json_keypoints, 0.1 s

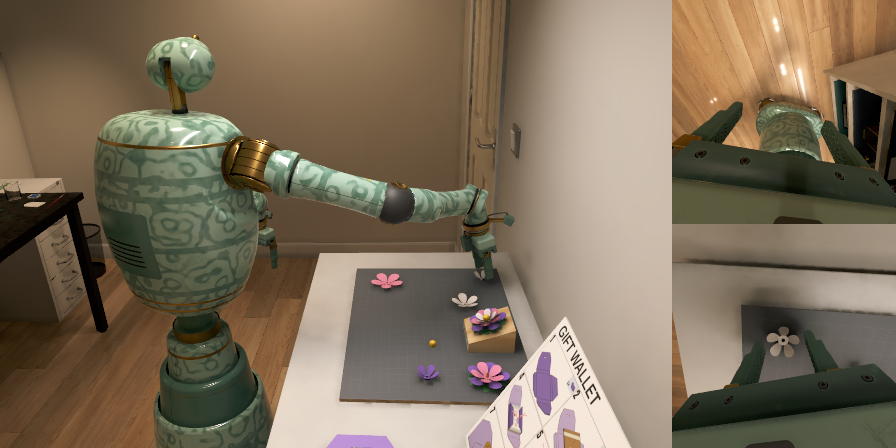R 498 -614 864, 16 -14 -98, -69 -72 -1, 55. L 394 120 754, 0 0 -100, 0 -100 0, 110. Base. Camera -833 -1096 1611, 74 54 -40, 57 -82 -5
{"right": {"points": [479.4, -597.6, 981.6, 524.3, -587.3, 864.7, 472.2, -641.2, 863.9]}, "left": {"points": [393.6, 119.6, 874.1, 393.5, 54.6, 754.1, 393.6, 184.6, 754.1]}, "base": [0.0, 0.0, 0.000]}

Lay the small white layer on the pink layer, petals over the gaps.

{"right": {"points": [479.1, -597.1, 972.0, 522.6, -587.8, 855.0, 473.8, -639.3, 854.3]}, "left": {"points": [393.5, 119.7, 874.1, 393.4, 54.7, 754.1, 393.5, 184.7, 754.0]}}
